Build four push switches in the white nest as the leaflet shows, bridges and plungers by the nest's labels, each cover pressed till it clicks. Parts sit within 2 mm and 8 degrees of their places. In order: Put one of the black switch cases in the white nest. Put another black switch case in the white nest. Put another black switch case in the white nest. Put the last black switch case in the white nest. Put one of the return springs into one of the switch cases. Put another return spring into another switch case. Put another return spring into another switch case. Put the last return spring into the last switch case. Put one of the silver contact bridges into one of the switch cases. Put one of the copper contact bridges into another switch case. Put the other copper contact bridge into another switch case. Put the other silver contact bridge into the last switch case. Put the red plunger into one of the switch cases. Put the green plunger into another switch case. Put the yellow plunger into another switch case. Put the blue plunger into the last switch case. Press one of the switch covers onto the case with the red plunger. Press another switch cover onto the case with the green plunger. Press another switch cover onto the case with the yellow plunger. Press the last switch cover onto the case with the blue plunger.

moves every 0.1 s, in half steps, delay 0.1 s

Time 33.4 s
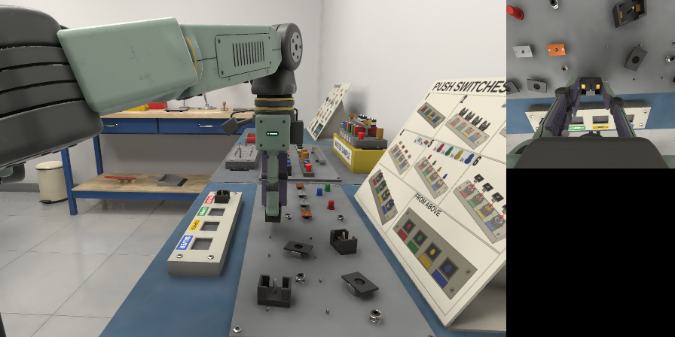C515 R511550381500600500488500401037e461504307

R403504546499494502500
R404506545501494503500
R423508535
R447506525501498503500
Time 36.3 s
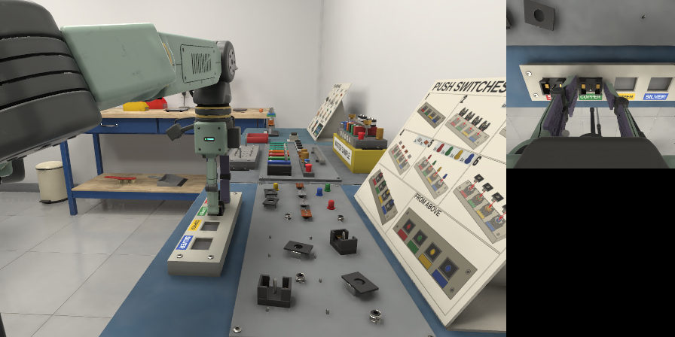C515 R485554394499600500493500400047e460503307

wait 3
R500492500
R500484500
R501476498
R502474497500502500503
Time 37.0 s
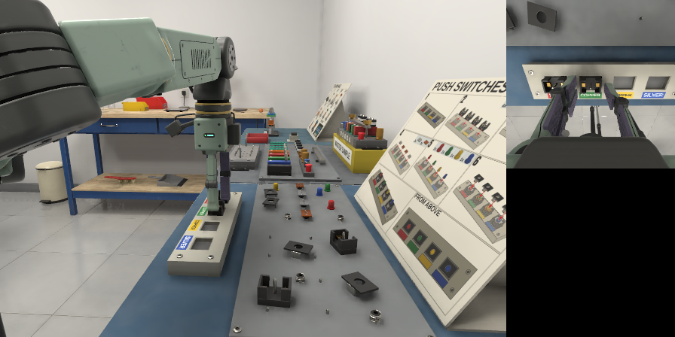C515 R485552394500600500493500400047e460502308

R508484482500514500500
R514494462500530500500
R525498436500550500500
R534500416500566500500
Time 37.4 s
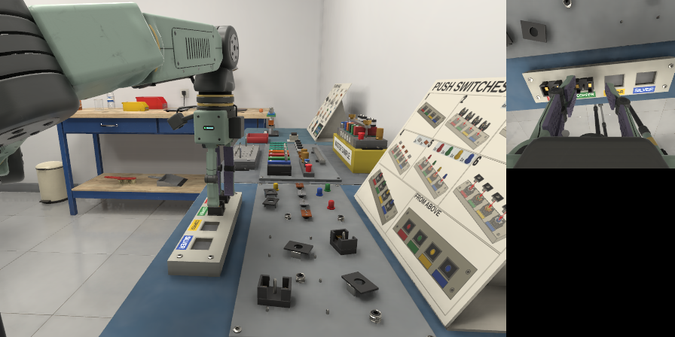C515 R486549390500600500483500401050e457500305

R538500407500574500500e434486454
R540500401500578500500
R541500399498578499500
R541504399498580499500
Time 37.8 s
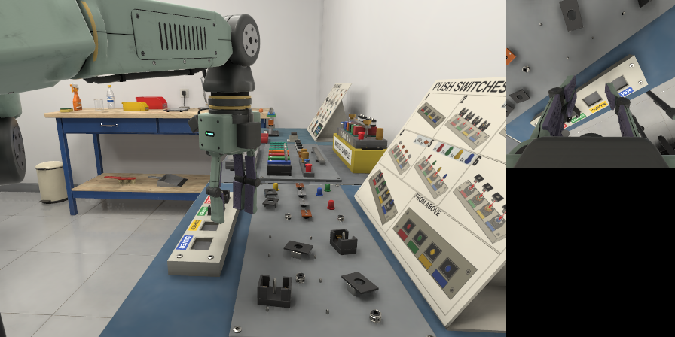C515 R495549368499600501431500428050e444498296

R540506401498578499500
R540504401498578499500
R539504402500576500500
R536506408500572500500
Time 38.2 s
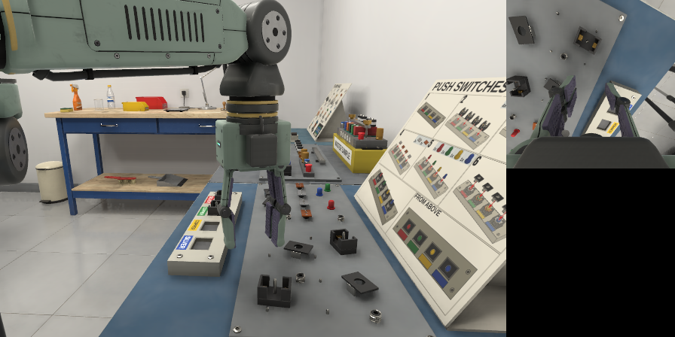C515 R503549347500600500403500477050e434497291

R529506427498558499500
R519504449498540499500
R512502475498520499500
hold
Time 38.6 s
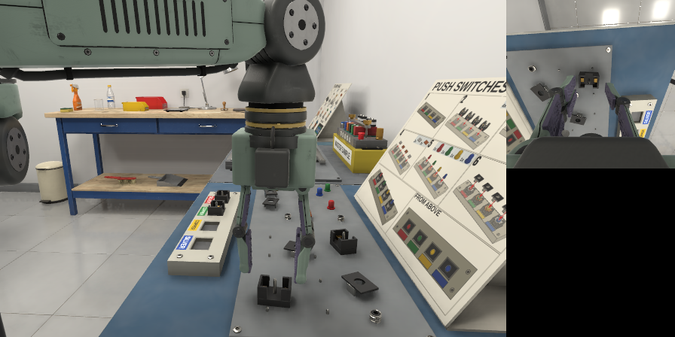C515 R508550334499600501401499513050e430496290

hold
hold
R500498500500500500500
hold
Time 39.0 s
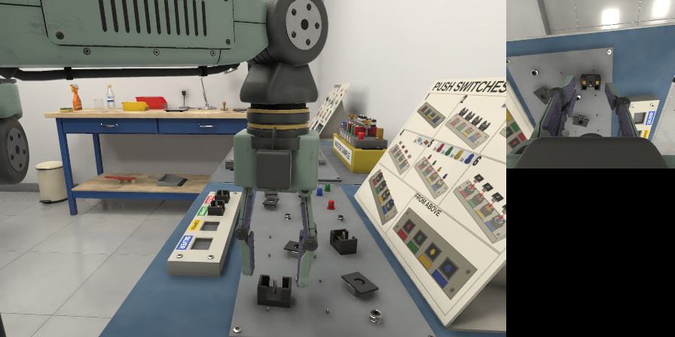C515 R509551333500600500401500516050e430496290

hold
hold
R500508500
R500514500
R498518499
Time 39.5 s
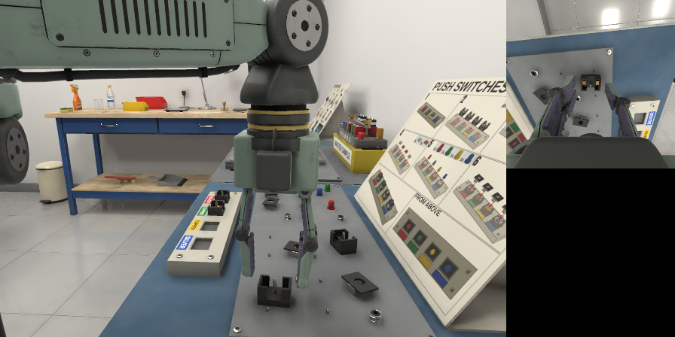C515 R509551333500600500401500516050e430496290

R497520501
R500516500
R500510500
hold
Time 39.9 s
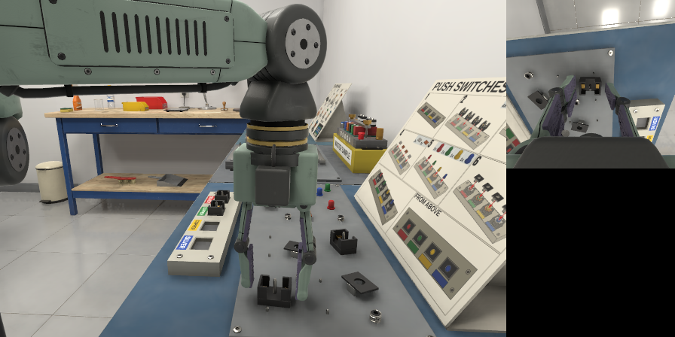C515 R509555333500600500401500516050e430497289

hold
hold
R500500500500500500474
hold
hold
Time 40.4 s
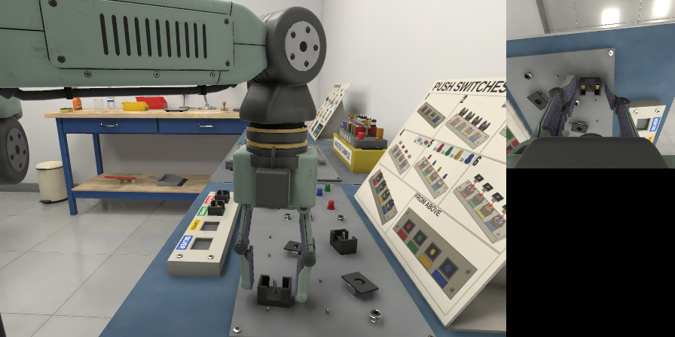C515 R509555333500600500401500516049e430498289

hold
hold
hold
hold
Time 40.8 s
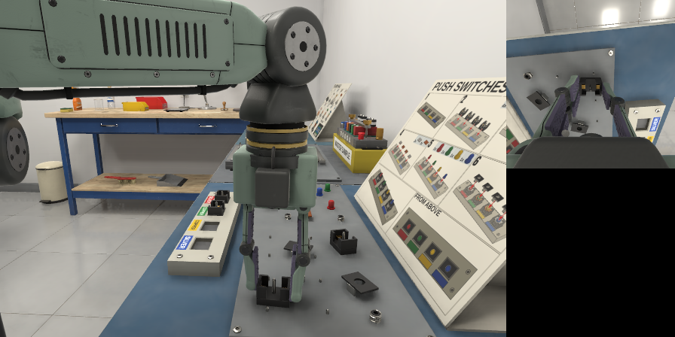C515 R509555333500600500401500516037e430498289

hold
hold
hold
R500490500
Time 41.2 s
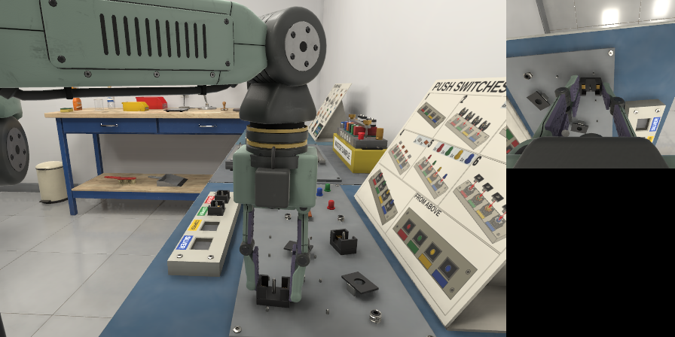C515 R509555333500600500401500516037e430498289

R498480503500498500500
R492468514500486500500
R485466526500470500500
R475476545500450500500
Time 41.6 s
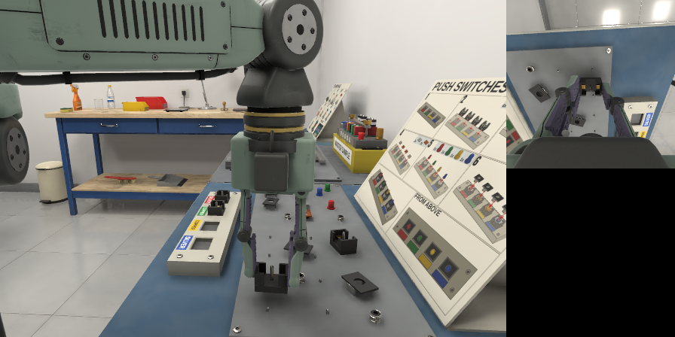C515 R508550335500600500400500509037e430496289

R466492561500436500500
R460500572500424500500
R461500574500422500500
R461502574501422503500
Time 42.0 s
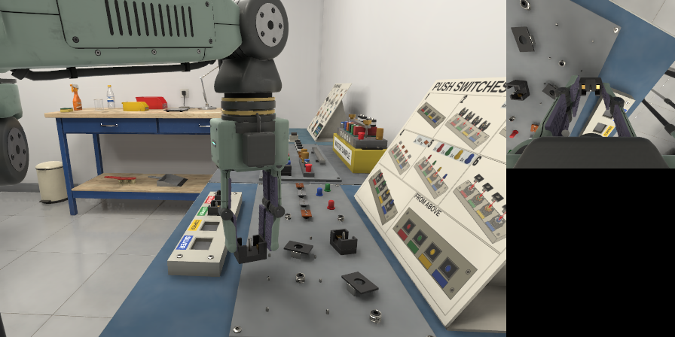C515 R501548348501600500408500462037e431497290

R458504575501422503500e529512509
R458504575502422501500
R458504575500420500500
R459506573500422500500
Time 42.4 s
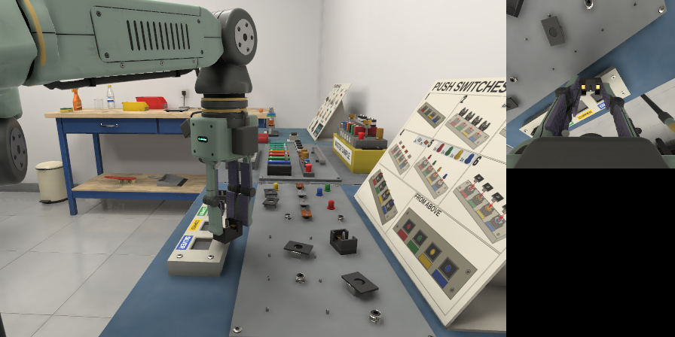C515 R492549363500600500443500418037e437500291

R462508568501428503500
R470504554501442503500
R479502537502460501500
R488502521502478501500
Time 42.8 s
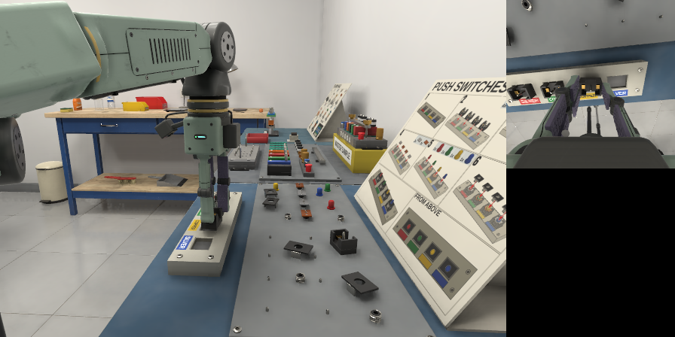C515 R485550376500600499487499401037e446503295

R496502507500492500500
hold
R500500500
hold
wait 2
